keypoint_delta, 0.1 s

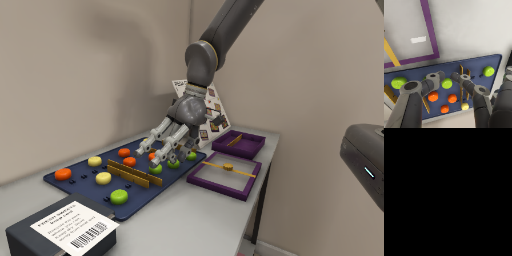R -24 254 561, -20 98 -6, -61 -18 -78, 12, tips 0 -19 175, 30 125 157, 0 16 178, -30 122 159. Base. Camera 1156, 2 29 96, 100 -6 0

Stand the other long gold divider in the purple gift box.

R480503489499501501499499490t500500500i500501500m500500500r500504496 B500500500
